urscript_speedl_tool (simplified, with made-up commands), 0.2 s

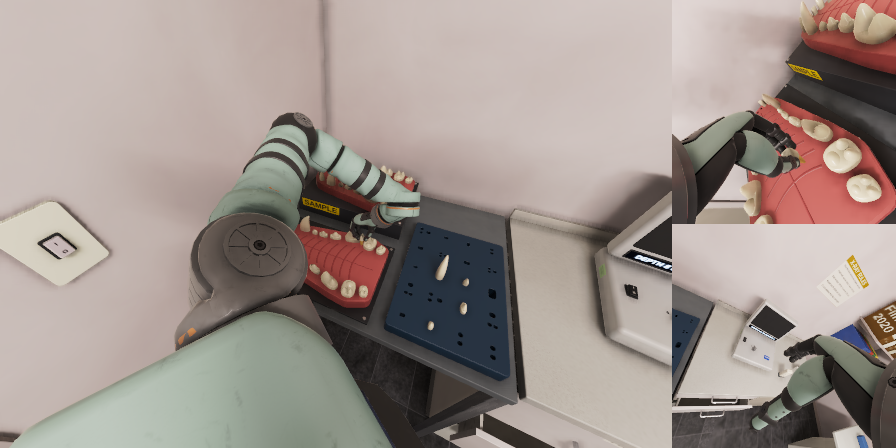R 462 -16 -2, 0 100 0, 85 0 52, 81, tips 13 -10 103, 18 89 104, 3 90 105. L 80 527 493, 1 100 0, 88 -1 -47, 8, tips 13 -29 105, 20 -50 106, 6 -50 105. Base. Head 58 44. Camera 609, 0 69 72, 100 0 0

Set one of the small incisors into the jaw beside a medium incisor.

right: speedl(in_tool([0.000, 0.000, 0.000, 0.00, 0.00, 0.00]), a=5)
right: rq_move(0)
right: set_thumb([0.000, 0.000, 0.000])
right: set_index([0.000, 0.000, 0.000])
right: set_middle([0.000, 0.000, 0.000])
left: speedl(in_tool([-0.043, -0.224, -0.003, 0.02, 0.00, 0.08]), a=5)
left: rq_move(255)
left: set_thumb([0.000, 0.000, 0.000])
left: set_index([0.000, 0.000, 0.000])
left: set_middle([0.000, 0.000, 0.000])
set_base([0.000, 0.000, 0.00])
set_head([0.00, 0.00])
